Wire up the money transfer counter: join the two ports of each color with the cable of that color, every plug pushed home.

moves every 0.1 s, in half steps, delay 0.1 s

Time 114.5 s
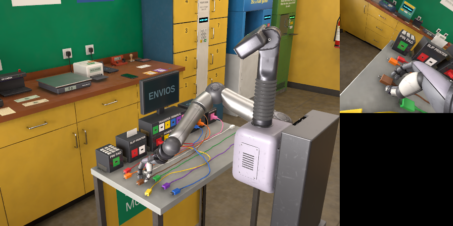C521 R468690546472594479440500580026t513520605i520559606m505559606r492534556e544608577

Rt500505500i500493500m500494500
R500500498t499505500i500493500m500493500
Rt499505500i500493500
Rt500500499i500499499m500493499
Rt500503499i499496499m500498499
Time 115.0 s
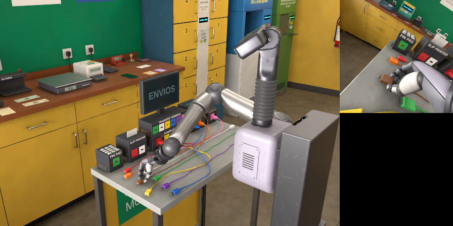C521 R468690546472594479440500580013t512525605i521551607m505550606r492534556e544608577

Rt501511497i498493498m500496498r500500499
R500498498t502518495i498490497m500494497r500500497
R500496498t502522493i498488496m499492496
R500492498
R500482498i498487495m499491495r500500498
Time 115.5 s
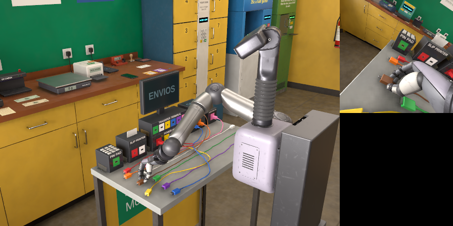C521 R468690546472594479440500580011t512526605i520550606m505548606r492534553e544608577

R500470500r500500498
R500456500r500500498
R500448498
R500458498r500500498
R502476498
